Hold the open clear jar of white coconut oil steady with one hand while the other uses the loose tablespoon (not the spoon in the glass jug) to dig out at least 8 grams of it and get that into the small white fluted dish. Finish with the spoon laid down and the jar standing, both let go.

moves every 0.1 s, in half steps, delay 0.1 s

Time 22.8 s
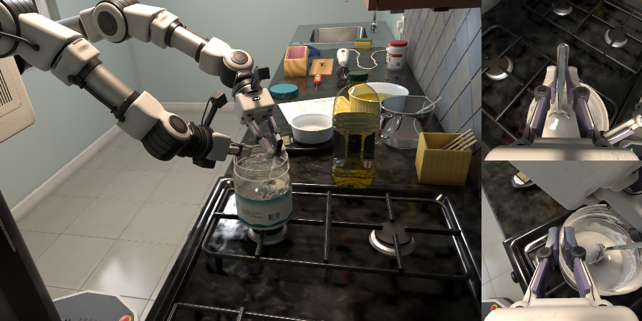C528 R494595438560550563572500431005e402515410 L510586418530557423407499463012e425527489

L499450490508500502500
L497442494503500502500
L496434495
L495430497498500499500
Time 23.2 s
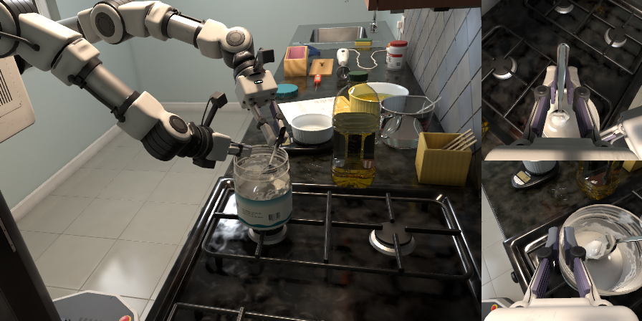C528 R494595438560550563572500431005e402515409 L512576416529563428407500463012e425527488

L494428499497500498500
L495428501
L492438505497500498500
L491456507
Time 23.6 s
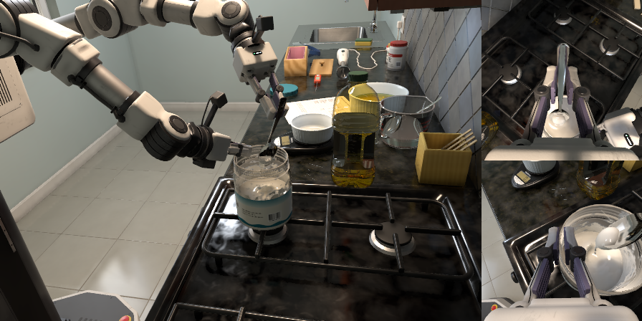C528 R494595438560550563572500431005e402515409 L512561415529562427407500463012e424523488

L491476504
hold
hold
L494500503
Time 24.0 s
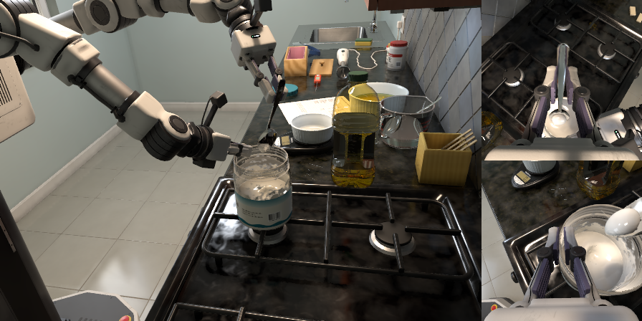C528 R494595438560550563572500431005e402515409 L512555415530561427407500463012e423520488

hold
hold
hold
L491498504
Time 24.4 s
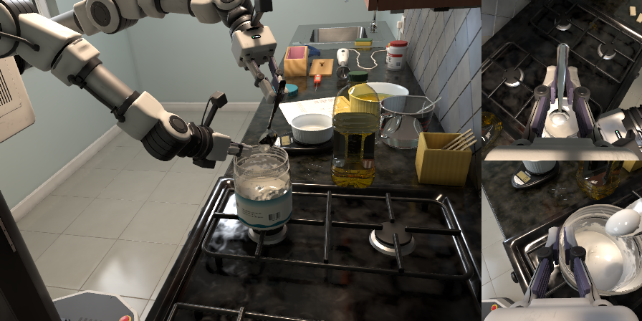C528 R494595438560550563572500431005e402515409 L512556415530561427407500463012e424521488

L490502506496502500500
L487514511489502496500
L485530517481502493500
L484542523476500490500
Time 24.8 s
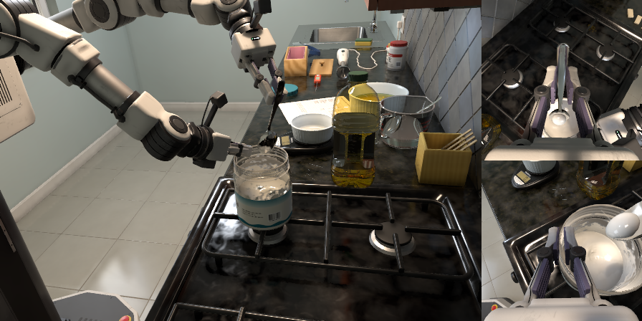C528 R494595438560550563572500431005e402515409 L512557415530558424407500464012e423517489

L487552525474500489500
L490558522477500491500
L491562516482500494500
L493558508489500496500
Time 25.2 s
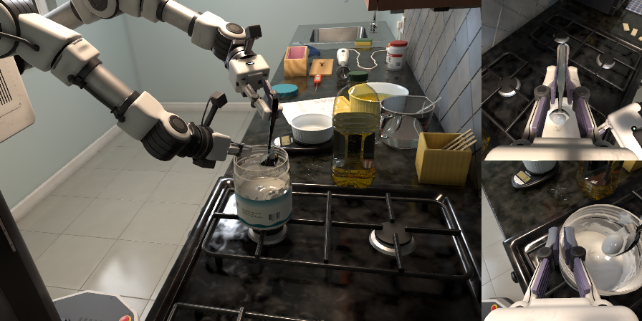C528 R494595438560550563572500431005e402515409 L510567420533542415407500464012e423514492

L495552504
L495542501498500499500
L495532501
L495528501502500501500
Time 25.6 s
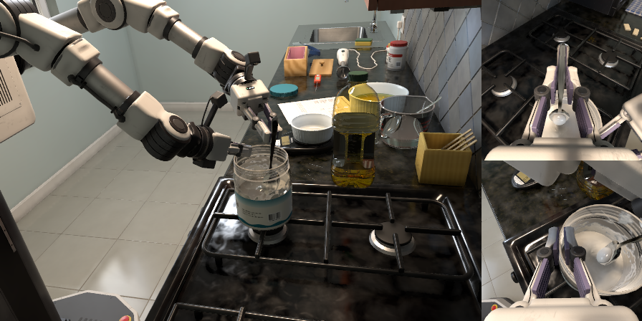C528 R494595438560550563572500431005e402515409 L509579421534536413407500464012e425520492

L496520502503500502500
L496514502506500501500
L496508502508500502500
L495504501508500502500
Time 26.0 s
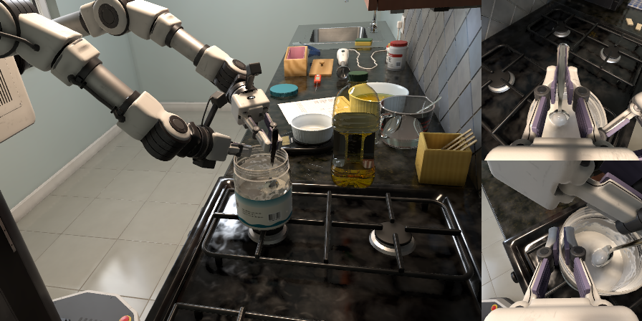C528 R494595438560550563572500431005e402515409 L509584421533539414407500464012e426523492

L496502502510498503500
L496502502510500503500
L495502501510500503500
L494502503508500502500
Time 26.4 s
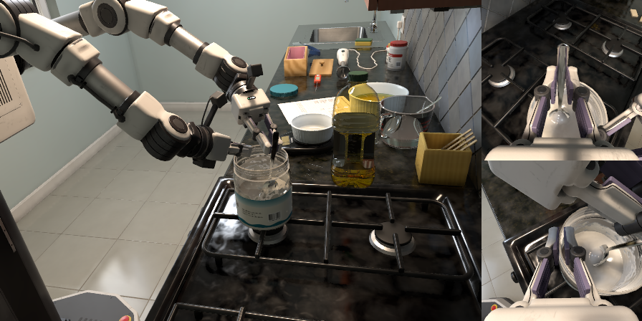C528 R494595438560550563572500431005e402515410 L509585421533545417407500463012e426523492

L494500503508500502500
L496500502510500503500
L497502501510500503500
L496502500510500503500
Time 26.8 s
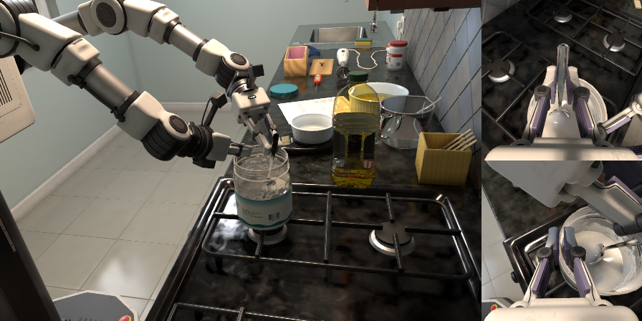C528 R494595438560550563572500431005e402515410 L509585421532550420407500463012e425522491

L495502501510500503500
L495500501510500503500
L496500500509500505500
L496502500509500505500
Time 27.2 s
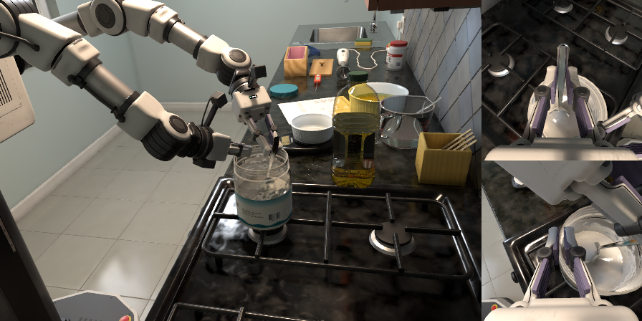C528 R494595438559550563573500431005e402515409 L509586421530556423407500463012e425523490

L496500500510500503500
L496498500510500503500
L496494500510500503500
L496494500510500503500
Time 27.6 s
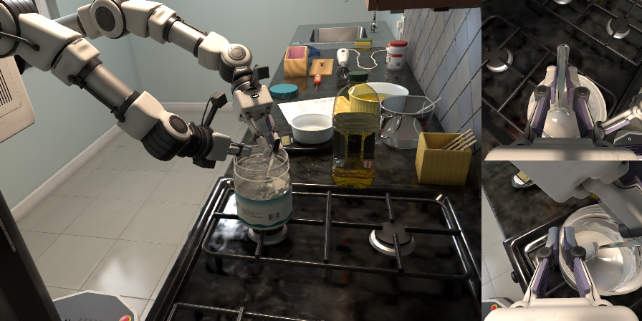C528 R494595438560550563573500431005e402515409 L509586421528562427407500463012e425524489

L497492498508500502500
L498490496508500502500
L498486496508500502500
L498482496508500502500
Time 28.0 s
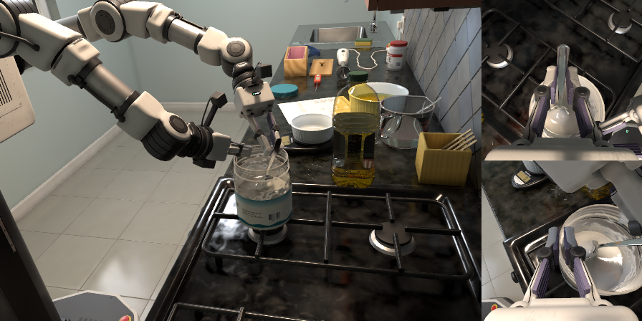C528 R494595438559550563573500431005e402515409 L510585420527567431407500463012e425526488

L495474497506500501500
L494462499
L494444499
L495426501
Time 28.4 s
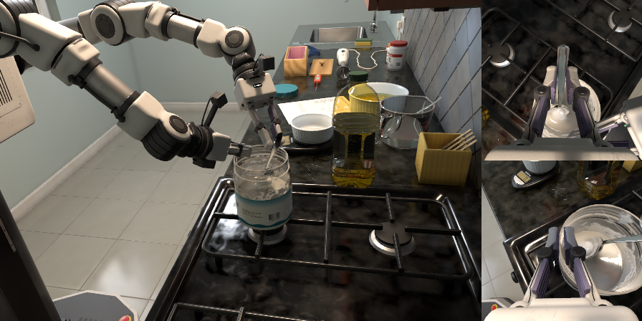C528 R494595438559550563573500431005e402515409 L510580419526571434407500463012e425527487

L494414503496500500500
L494410503494500499500
L492416502
L492432502497500498500
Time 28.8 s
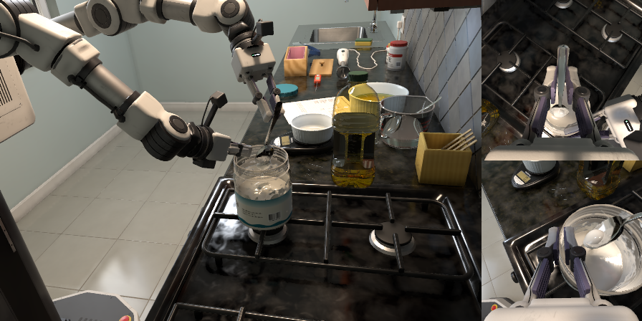C528 R494595438560550563573500431005e402515409 L510564418526569433407500463012e424521488

L494454503
L492480505
L492496505
hold
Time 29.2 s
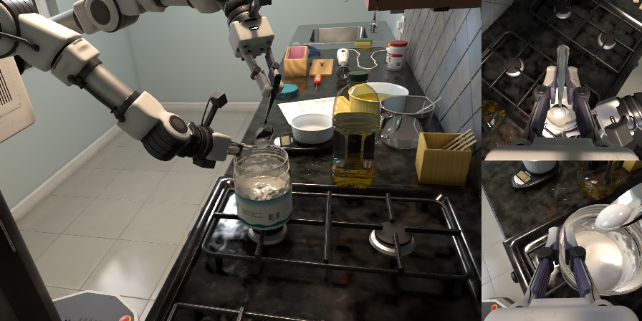C528 R494595438559550563572500431005e402515409 L510554418527568432407500463012e423520489

hold
hold
hold
hold
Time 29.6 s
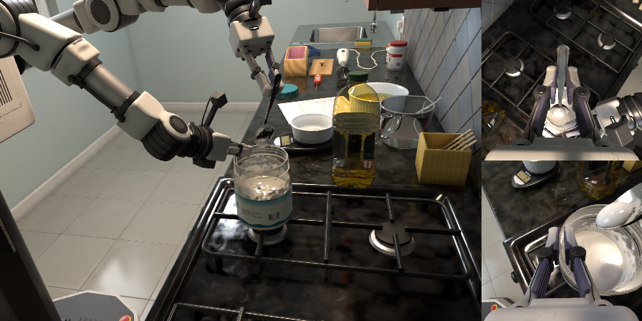C528 R494595438559550563572500431005e402515409 L511554418527568432407500463012e423520489

L492514502494500499500
L492530502487500495500
L492546502482498492500
L495556501480496491500
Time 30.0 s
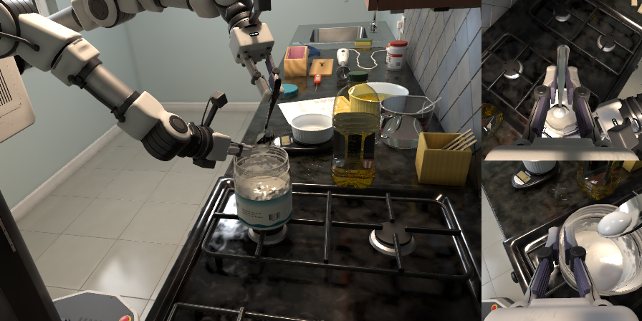C528 R494595438559550563572500431005e402515409 L510557418528564429407499463012e422516489

L499566497480494491500
L502566492482496492500
L501566487485498494500
L501558487487500495500
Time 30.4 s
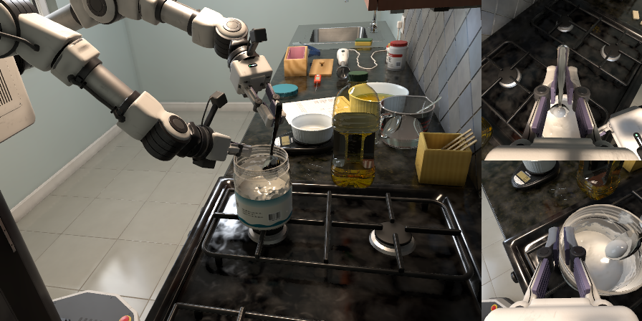C528 R494595438560550563572500431005e402515409 L511570417534552421408500460012e423517489

L498550492483500493500
L495540501480500491500
L492534509482498492500
L492532514487498495500
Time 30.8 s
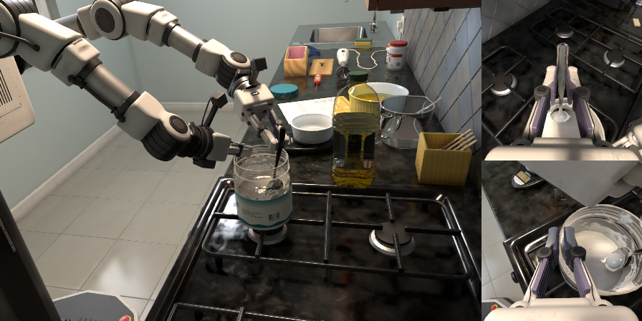C528 R494595437559550563572500431005e402515409 L512581415536541416408500460012e425525489

L493532512497500498500
L492528509503502502500
L494520503511502504500
L496510500517500507500
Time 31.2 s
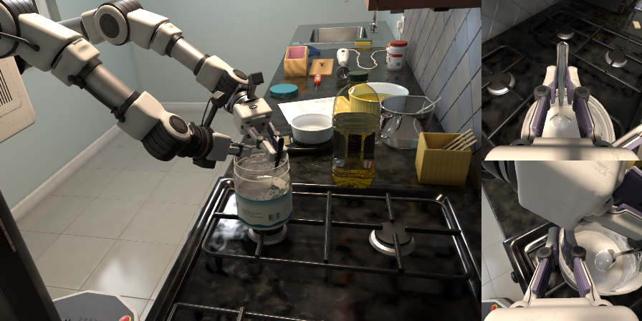C528 R494595437560550563572500431006e402515409 L511587417537537415408500460012e426529490

L496504495520500509500
L499500495523500509500
L500500493519500507500
L500498493515498506500
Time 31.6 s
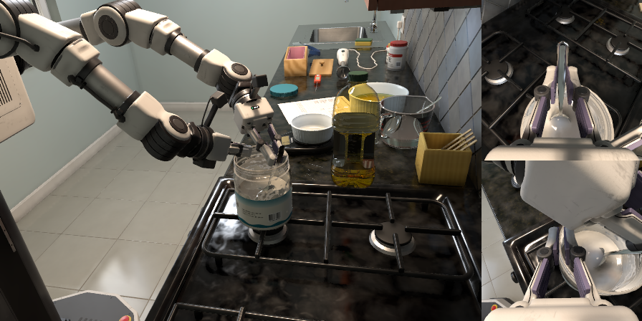C528 R494595437560550563572500431006e402515409 L511589417534550420408500461012e426529489

L501496491511498504500
L501492491508500502500
L501490491504500500500
L499486490
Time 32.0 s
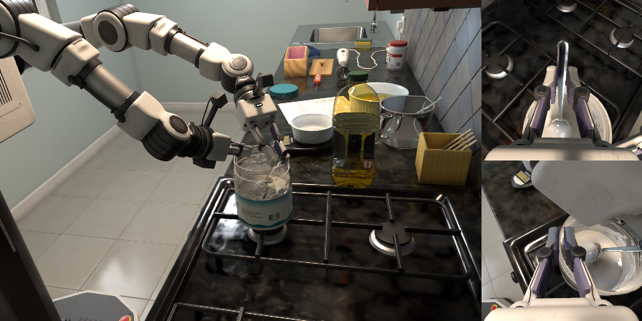C528 R494595437560550563572500431006e402515409 L512589415532558425408500460012e425532487

L498470492
L496452495
L495430501
L492414505
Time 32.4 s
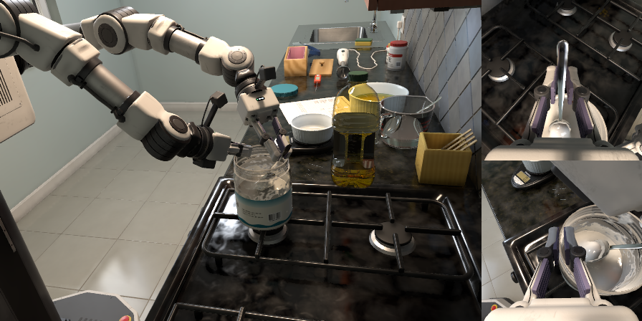C528 R494595437560550563572500431006e402515409 L513583413532559426408500460012e425532487

L491406507498500499500
L492408505
L494422503
L494444503498500499500
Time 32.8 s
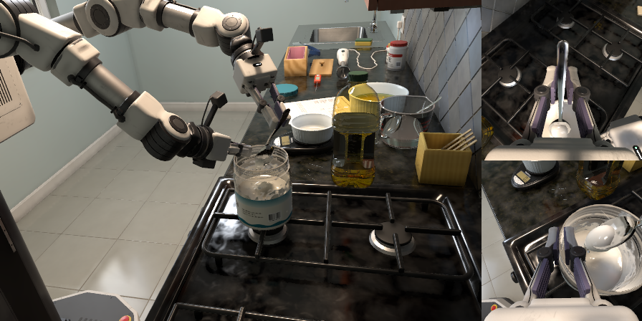C528 R494595438560550563572500431005e402515410 L513565414533558425408500460012e423522487

L494468503
hold
hold
hold
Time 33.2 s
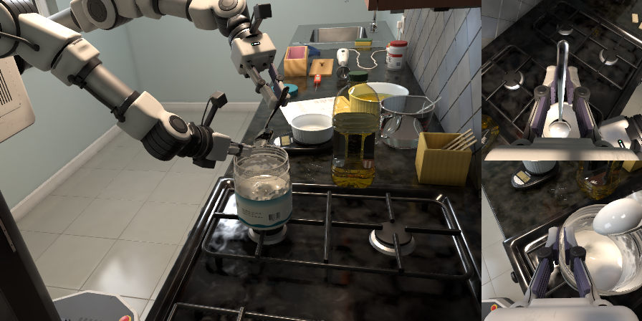C528 R494595438560550563572500431005e402515410 L513558414533557425408500460012e422518488

hold
hold
L492500505
hold
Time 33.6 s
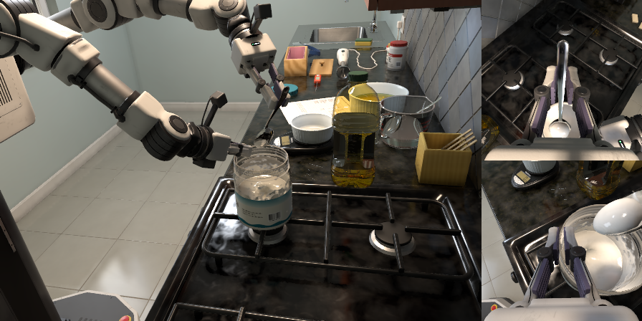C528 R494595438560550563572500431005e402515410 L513558414533557425408500460012e422518488

hold
hold
hold
L502494520502496501500
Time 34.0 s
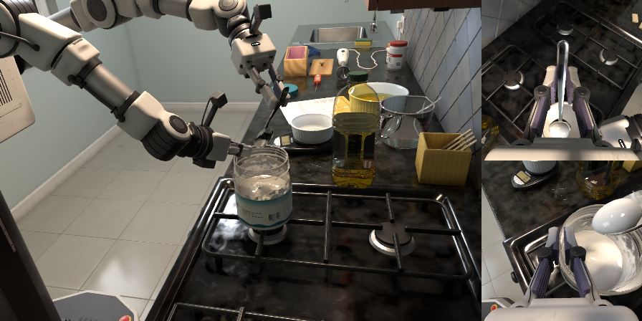C528 R494595438560550563572500431005e402515409 L513558414533557425408500460012e422518488

L512490539505490503500
L522490564507486504500
L527494581509482505500
L531500593509478505500
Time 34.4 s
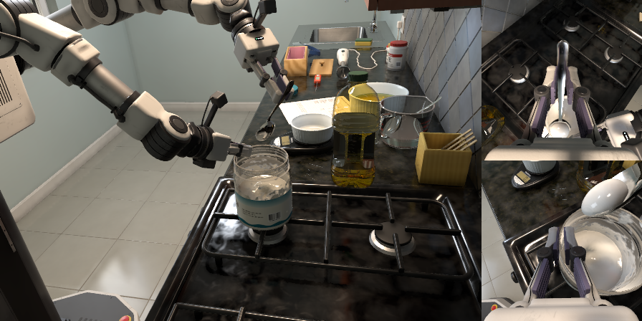C528 R494595438560550563572500431005e402515410 L516557421536560429411500454012e423516490

L531508597509476505500
L533514598507478504500
L530516599505478503500
L530520599503480502500
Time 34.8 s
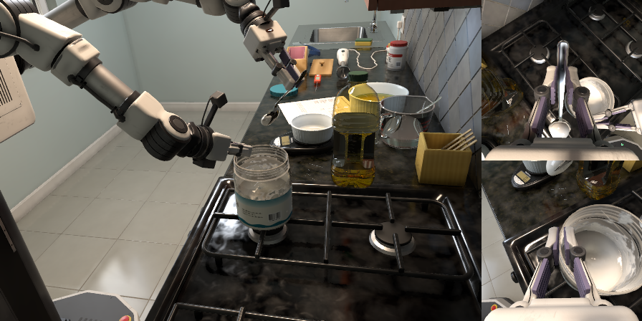C528 R494595438560550563572500431005e402515409 L524558440544565438419499441012e424511499

L529522596503480502500
L529522596502482501500
L530524594501482498500
L530526594499484497500
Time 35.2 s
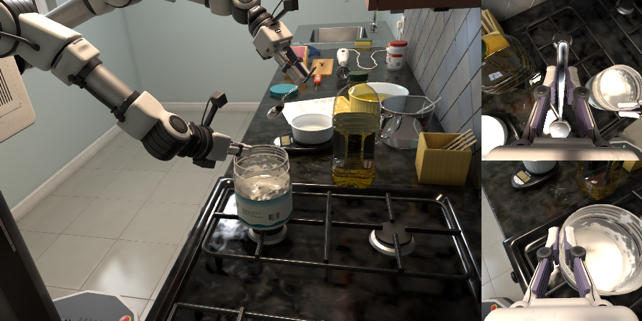C528 R494595438560550563572500431005e402515409 L531563460551566445428499431012e427510508

L528526593499486497500
L528524593498486496500
L529524592497486494500
L532522588495486492500
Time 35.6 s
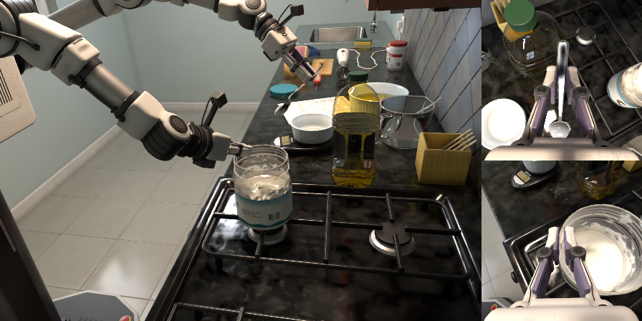C528 R494595438560550563572500431005e402515409 L538568480558565450435499424012e430513518

L531522586493488491500
L530518583493490489500
L527516581492492486500
L524512577490492482500
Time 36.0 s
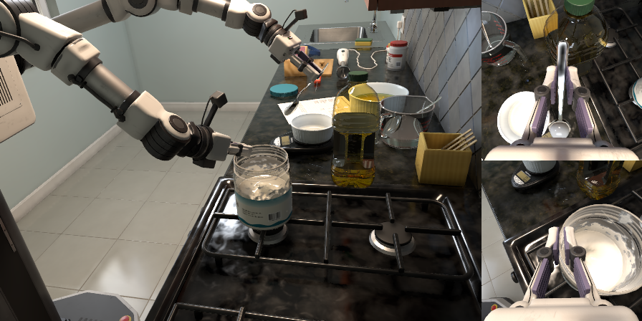C528 R494595438560550563572500431005e402515409 L545573498566559453442499419012e432520528

L521510571486496480500
L512510565484498476500
L502512559483500474500
L487520550482500471500
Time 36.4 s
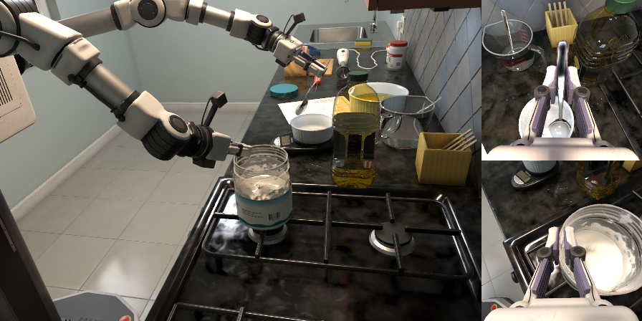C528 R494595438560550562572500431005e402515409 L551576513574545450444499417012e434528537

L471528541481500470500
L462532533479500469500
L459532527481500470500
L461528523485500475500
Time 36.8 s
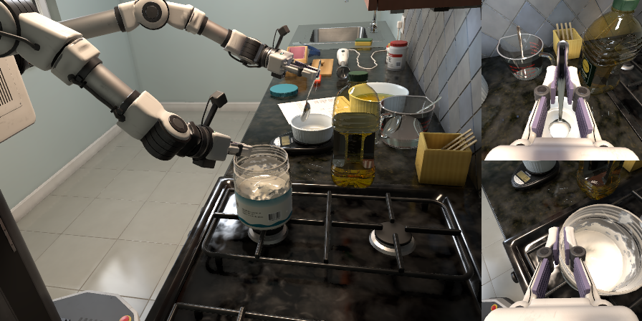C528 R494595438560550562572500431005e402515409 L547582523581521445444499417012e433531545

L462524522487500478500
L463518520490500485500
L467512517493500489500
L473506514495500492500
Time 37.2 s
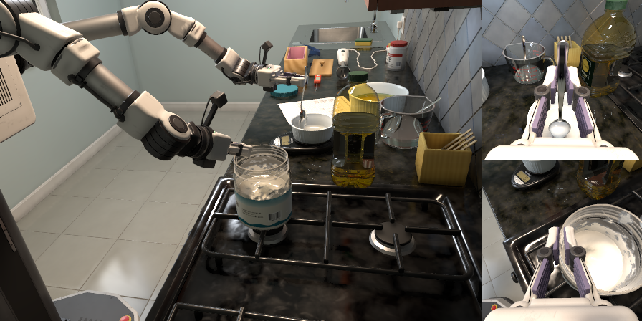C528 R494595438560550562572500431005e402515409 L539588528583503445445500417012e433535549

L477502512497502494500
L479500508498502496500
L479498508
L483494506
